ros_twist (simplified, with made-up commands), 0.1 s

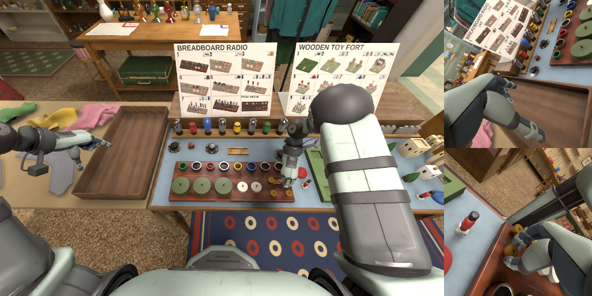R 413 -237 811, 0 0 -100, -98 21 0, 19, tips 13 24 104, 20 56 105, 5 54 105, -9 34 55. L 402 387 975, 0 0 -100, -86 50 0, 61, tips 12 11 103, 13 -89 104, 5 -36 62, -9 -34 55. Base. Camera 126 2 1397, 59 1 -80, 2 -100 0

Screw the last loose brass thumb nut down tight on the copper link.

right_twist: {linear: {x: 0.004, y: 0.002, z: -0.002}, angular: {x: -0.01, y: 0.00, z: -1.57}}
right_gripper: {position: 0.003}
right_thumb: {thumb_x: 0.000, thumb_y: 0.000, thumb_z: 0.000}
right_index: {index_x: 0.000, index_y: 0.000, index_z: 0.000}
right_middle: {middle_x: 0.000, middle_y: 0.000, middle_z: 0.000}
right_ring: {ring_x: 0.000, ring_y: 0.000, ring_z: 0.000}
left_twist: {linear: {x: 0.000, y: 0.000, z: 0.000}, angular: {x: 0.00, y: 0.00, z: 0.00}}
left_gripper: {position: 0.061}
left_thumb: {thumb_x: 0.000, thumb_y: 0.000, thumb_z: 0.000}
left_index: {index_x: 0.000, index_y: 0.000, index_z: 0.000}
left_middle: {middle_x: 0.000, middle_y: 0.000, middle_z: 0.000}
left_ring: {ring_x: 0.000, ring_y: 0.000, ring_z: 0.000}
cmd_vel: {linear: {x: 0.000, y: 0.000}, angular: {z: 0.00}}
